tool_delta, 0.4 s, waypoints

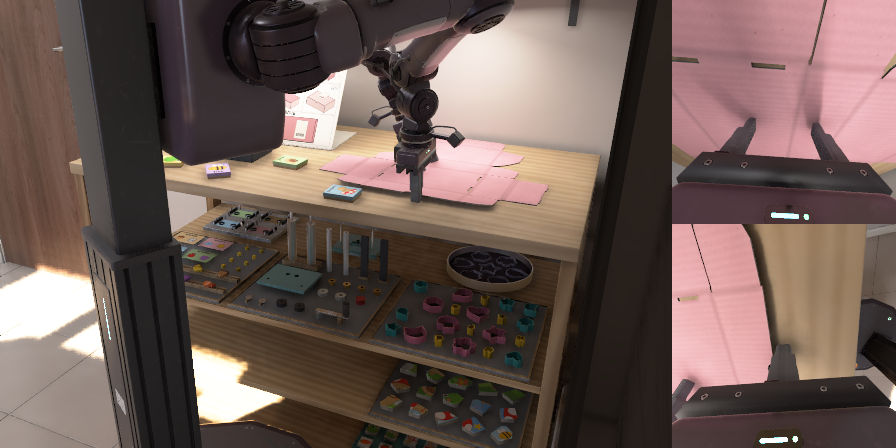R 172 492 1268, 5 99 9, -46 10 -88, 0. L 224 488 1488, 40 89 -21, 47 0 88, 79. Base. Camera 506, 0 40 92, 100 0 0

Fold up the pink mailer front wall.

R501492498519499500501 L505496511500501501501 B500500500
